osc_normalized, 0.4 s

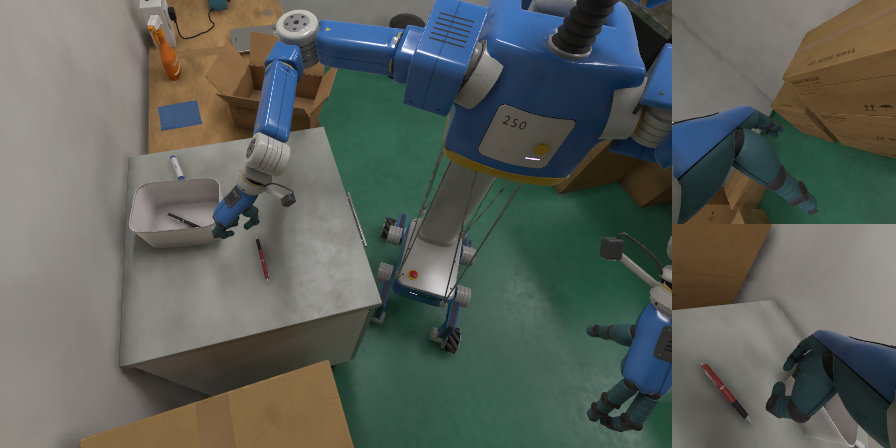R 459 -561 998, -1 -1 -100, 74 -68 0, 12, tips 18 28 106, 18 66 108, 6 44 74. L 603 100 1208, 0 0 -100, -100 0 0, 96, tips 15 12 123, 21 -106 124, 4 -106 125. Base. Camera 795 -248 1731, -50 -12 -86, -30 95 4

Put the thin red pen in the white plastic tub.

[0.027, 0.215, -0.360, 0.000, 0.000, -0.264, 0.74, 0.000, 0.000, 0.000, 0.000, 0.000, 0.000, 0.000, 0.000, 0.000, 0.000, 0.000, 0.000, 0.000, 0.000, 0.000, -1.00, 0.000, 0.000, 0.000, 0.000, 0.000, 0.000, 0.000, 0.000, 0.000, 0.000, 0.001, -0.001]
